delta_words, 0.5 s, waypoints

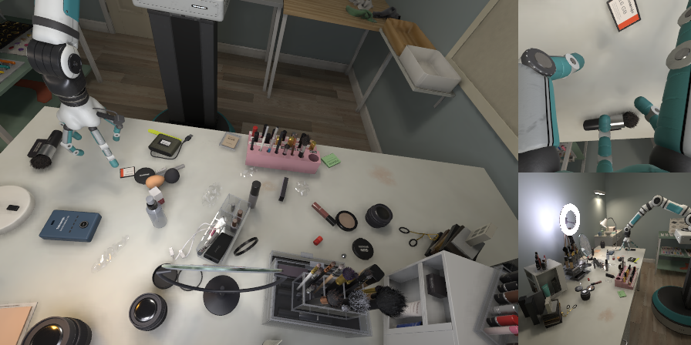R -400 568 487, -7 100 1, -89 -6 -45, 86, tips 0 -51 147, 111 -36 131, 30 41 146, -30 41 147, -113 -37 129. Base. Camera 661, 12 80 59, 99 -14 0

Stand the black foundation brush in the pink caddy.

R left 78 down 14 near 37 tipnear 2 cw 54 tipleft 1 close 1t500500500i503499497m501500500r500500500l500500500 B500500500
